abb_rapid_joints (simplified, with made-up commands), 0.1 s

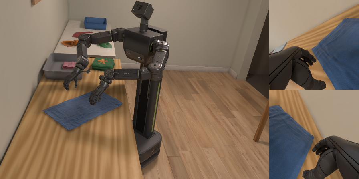R joints 81 33 -96 87 -135 60 -109, 635 -123 116, 5 0 -100, 100 -2 5, 51, tips 13 7 104, 17 71 105, 3 71 105, -10 72 102, -23 74 92. L joints 78 35 -92 88 44 -60 66, 631 130 116, 5 0 -100, -100 2 -5, 51, tips 13 -7 105, 17 -71 105, 4 -72 105, -10 -72 103, -23 -74 92. Torso joints 739. Base. Camera 1579 1222 964, -69 -56 -46, -67 74 10
T_ROB_R: MoveAbsJ [80.7,32.7,-96.2,86.8,-135.4,59.9,-109.2], v10, fine, tool0;
T_ROB_R: g_MoveTo 51.2;
T_ROB_R: Set_thumb [12.8,7.5,104.4];
T_ROB_R: Set_index [17.4,71.1,105.1];
T_ROB_R: Set_middle [3.2,71.3,105.2];
T_ROB_R: Set_ring [-10.0,72.2,102.3];
T_ROB_R: Set_little [-23.4,73.6,91.7];
T_ROB_L: MoveAbsJ [78.0,34.7,-92.2,88.3,43.7,-60.1,66.4], v10, fine, tool0;
T_ROB_L: g_MoveTo 51.4;
T_ROB_L: Set_thumb [12.6,-7.4,104.8];
T_ROB_L: Set_index [17.3,-71.2,105.4];
T_ROB_L: Set_middle [3.6,-71.6,105.3];
T_ROB_L: Set_ring [-10.2,-72.1,102.5];
T_ROB_L: Set_little [-23.4,-74.0,91.8];
Set_torso [738.6];
Set_base [0.0,0.0,0.0];

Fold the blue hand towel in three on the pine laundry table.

T_ROB_R: MoveAbsJ [78.3,27.1,-96.6,75.5,-135.5,54.6,-111.8], v500, fine, tool0;
T_ROB_R: g_MoveTo 48.0;
T_ROB_R: Set_thumb [12.8,9.4,104.4];
T_ROB_R: Set_index [17.4,69.1,105.1];
T_ROB_R: Set_middle [3.2,69.3,105.2];
T_ROB_R: Set_ring [-10.0,70.2,102.3];
T_ROB_R: Set_little [-23.5,72.4,91.6];
T_ROB_L: MoveAbsJ [75.6,29.1,-92.1,76.2,43.8,-53.8,62.3], v500, fine, tool0;
T_ROB_L: g_MoveTo 46.8;
T_ROB_L: Set_thumb [12.6,-8.4,104.8];
T_ROB_L: Set_index [17.3,-68.5,105.4];
T_ROB_L: Set_middle [3.6,-69.6,105.4];
T_ROB_L: Set_ring [-10.2,-70.2,102.5];
T_ROB_L: Set_little [-23.4,-72.0,91.8];
Set_base [0.0,-0.2,0.0];
